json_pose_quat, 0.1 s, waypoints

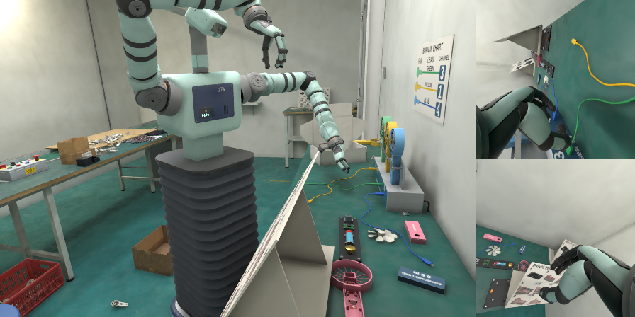R 431 -52 513, 0 0 -100, 99 -15 0, 35, tips 12 15 104, 18 63 106, 4 63 105. L 408 405 84, 50 27 -83, -47 88 1, 16, tips 14 -19 91, 14 -60 91, 5 -36 62. Base. Camera 972 -657 485, -74 62 -27, 66 75 -7
{"right": {"position": [0.431, -0.052, 0.513], "rotation": [0.000, 0.757, 0.654, -0.003], "gripper": 0.035, "thumb": [0.012, 0.015, 0.104], "index": [0.018, 0.063, 0.106], "middle": [0.004, 0.063, 0.105]}, "left": {"position": [0.408, 0.405, 0.084], "rotation": [0.286, -0.229, 0.927, 0.074], "gripper": 0.016, "thumb": [0.014, -0.019, 0.091], "index": [0.014, -0.060, 0.091], "middle": [0.005, -0.036, 0.062]}, "base": [0.000, 0.000, 0.000]}

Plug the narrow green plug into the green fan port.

{"right": {"position": [0.431, -0.054, 0.513], "rotation": [-0.004, 0.757, 0.654, 0.000], "index": [0.018, 0.062, 0.106], "middle": [0.003, 0.063, 0.105]}, "left": {"position": [0.408, 0.404, 0.085], "rotation": [0.286, -0.228, 0.927, 0.079], "gripper": 0.017, "thumb": [0.015, -0.019, 0.091]}, "base": [0.001, 0.005, 0.035]}
